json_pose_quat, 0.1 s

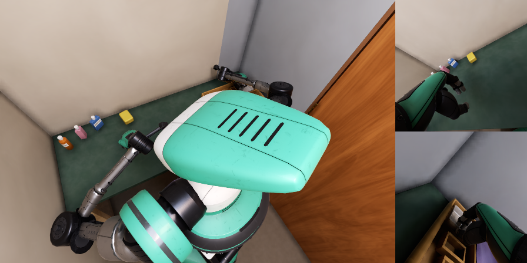R 362 -651 36, -22 -21 -95, -17 -95 25, 1, tips 14 40 123, 22 56 126, 5 55 126, -10 43 56, -22 41 51. L 366 67 179, 0 0 -100, -100 0 0, 27, tips 15 -26 124, 24 -68 125, 6 -67 125, -10 -41 66, -21 -40 60. Base. Camera -62 188 940, 35 -40 -85, -70 -71 4
{"right": {"position": [0.362, -0.651, 0.036], "rotation": [0.118, 0.983, -0.098, -0.098], "gripper": 0.001, "thumb": [0.014, 0.040, 0.123], "index": [0.022, 0.056, 0.126], "middle": [0.005, 0.055, 0.126], "ring": [-0.010, 0.043, 0.056], "little": [-0.022, 0.041, 0.051]}, "left": {"position": [0.366, 0.067, 0.179], "rotation": [0.000, -0.706, 0.708, 0.001], "gripper": 0.027, "thumb": [0.015, -0.026, 0.124], "index": [0.024, -0.068, 0.125], "middle": [0.006, -0.067, 0.125], "ring": [-0.010, -0.041, 0.066], "little": [-0.021, -0.040, 0.060]}, "base": [0.000, 0.000, 0.000]}

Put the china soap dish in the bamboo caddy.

{"right": {"position": [0.362, -0.651, 0.034], "rotation": [0.117, 0.983, -0.098, -0.099], "gripper": 0.003, "thumb": [0.014, 0.038, 0.123], "index": [0.022, 0.058, 0.125], "middle": [0.005, 0.055, 0.125], "ring": [-0.010, 0.042, 0.056], "little": [-0.021, 0.041, 0.052]}, "left": {"thumb": [0.015, -0.025, 0.124], "index": [0.024, -0.067, 0.125]}}
